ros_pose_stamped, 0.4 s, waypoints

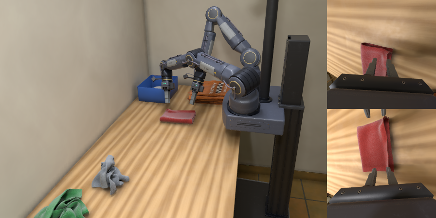R 385 -93 88, 19 41 -89, 5 -91 -41, 28. L 541 -83 86, -12 40 -91, 5 -91 -41, 28. Base. Camera -29 1519 809, 32 -85 -41, -94 -33 -5
right_pose: {position: {x: 0.3853, y: -0.0930, z: 0.0875}, orientation: {x: -0.973, y: -0.003, z: -0.096, w: 0.212}}
right_gripper: {position: 0.0283}
left_pose: {position: {x: 0.5413, y: -0.0826, z: 0.0859}, orientation: {x: -0.976, y: -0.037, z: 0.055, w: 0.207}}
left_gripper: {position: 0.0283}
base: {forward: 0.0000, left: 0.0000, turn_left: 0.000}

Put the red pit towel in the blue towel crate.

right_pose: {position: {x: 0.3855, y: -0.0955, z: 0.1109}, orientation: {x: -0.982, y: -0.129, z: -0.083, w: 0.113}}
right_gripper: {position: 0.0313}
left_pose: {position: {x: 0.5370, y: -0.0168, z: 0.1260}, orientation: {x: -0.999, y: -0.026, z: 0.009, w: 0.031}}
left_gripper: {position: 0.0313}
